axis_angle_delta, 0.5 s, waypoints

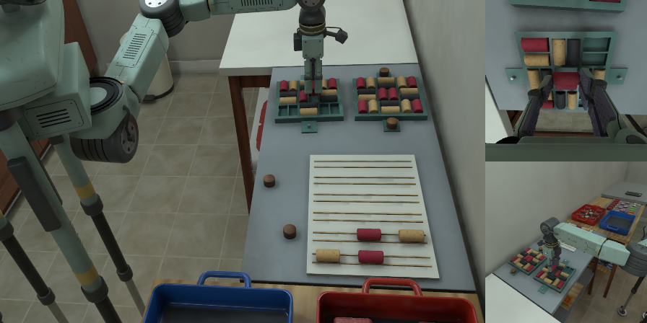R 756 176 69, 0 0 -100, -33 -94 0, 44. Base. Camera 372 -874 795, 12 74 -66, 96 -25 -11

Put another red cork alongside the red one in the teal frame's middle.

position: 0.0 0.0 -0.4; rotation: 0.12 -0.99 -0.04 0.2; gripper: 4.0
base: 0.0 0.0 0.0
